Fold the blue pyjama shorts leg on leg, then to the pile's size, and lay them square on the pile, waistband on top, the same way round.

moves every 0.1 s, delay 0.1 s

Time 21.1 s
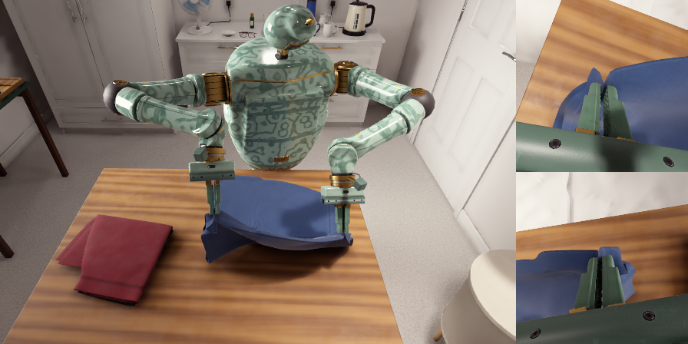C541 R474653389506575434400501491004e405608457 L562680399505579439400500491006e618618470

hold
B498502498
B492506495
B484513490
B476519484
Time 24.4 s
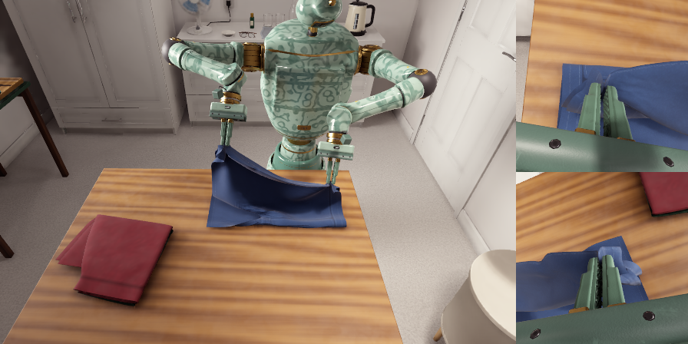C541 R473653463489575434401501517004e424608546 L561680450490579440401500516006e633618505

hold
hold
hold
hold
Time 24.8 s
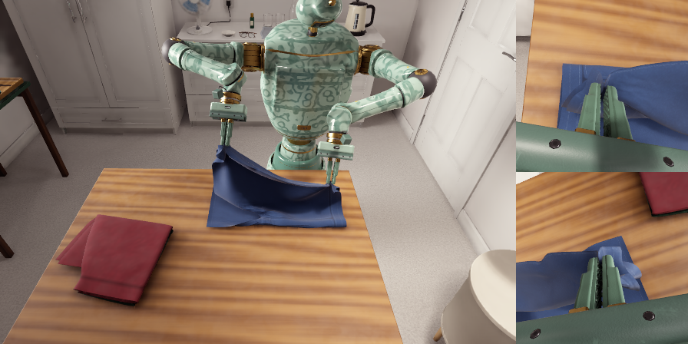C541 R473653463489575434401501517004e424608546 L561680450490579440401500516006e633618505

hold
hold
R500497496 L500496497
R500494491499499500500 L500494493499499500500
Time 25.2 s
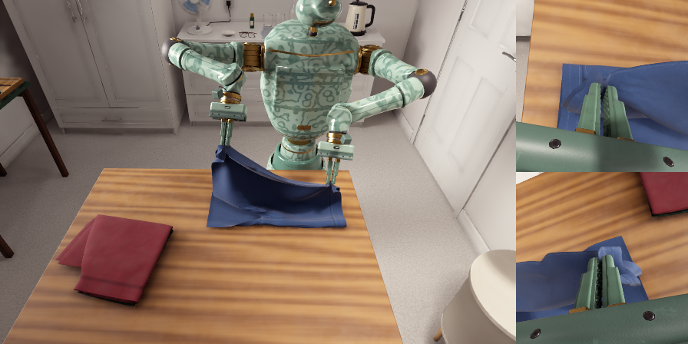C541 R473653463489575434401501517004e424608546 L561680450490579440401500516006e633618505

R500493487499498500500 L500492490498498500500
R499492484 L500490488498498500500
R499490481499498500500 L500489487498498500500
R499490480499498501500 L499489485498498500500
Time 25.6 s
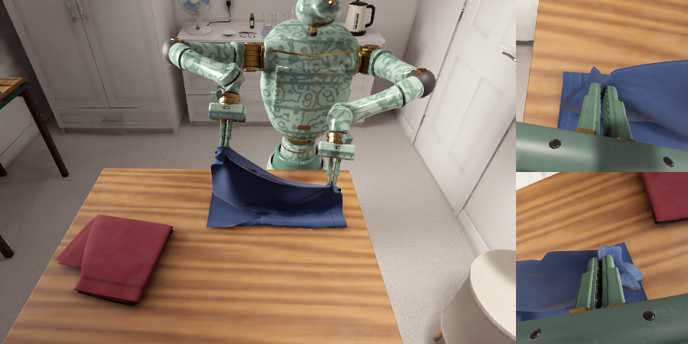C541 R473650456491574433401501515004e426607543 L561677445491578438401500514006e631617505

R499491479499498501500 L499490484498498500500
R499491477498497500500 L500491483497498501500
R499492476498497500500 L500493482497498501500
R499494475499498500500 L499495481497497500500
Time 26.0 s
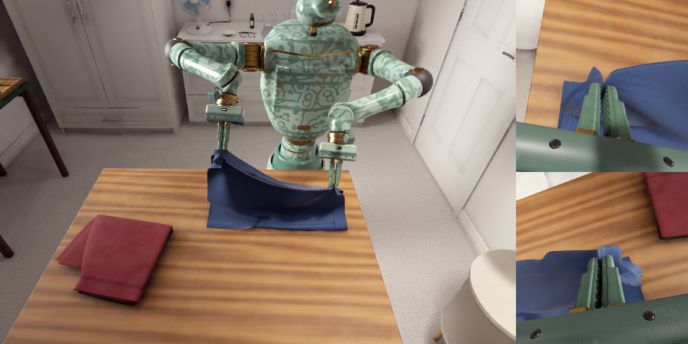C541 R473647448493573432401500511004e428606540 L561673438493576435401500511006e629617504

R499496475499498500500 L499497480498497500500
R499498475498497500500 L499500480498497500500
R499499476498497500500 L500501481497498500500
R499501478499498501500 L500502482497498500500
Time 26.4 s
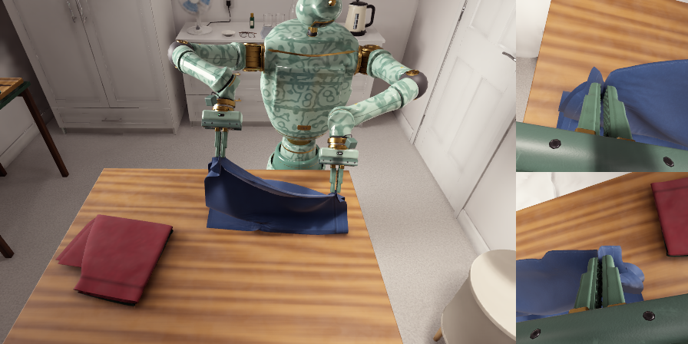C541 R472646437495572431400501507004e433606534 L561672430495574433400500507006e625618503

R499501480499498501500 L499504484498498501500
R499501482498498500500 L500504485498498501500
R499500485 L500503488498498500500e491502499
R500500489499499500500 L500502491
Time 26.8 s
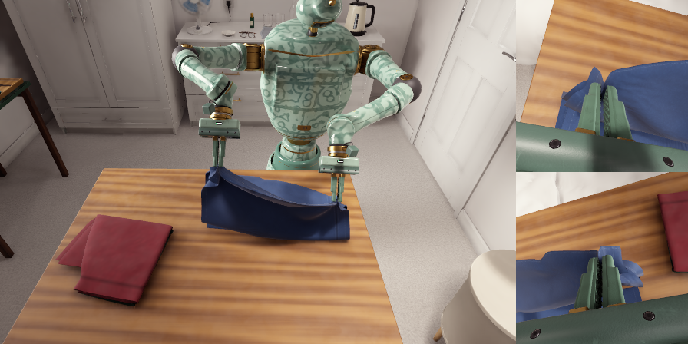C541 R472647426497571430400500504004e438608528 L561674421497572430400500504006e619622502

R500499495
R500499499
R500499501
hold
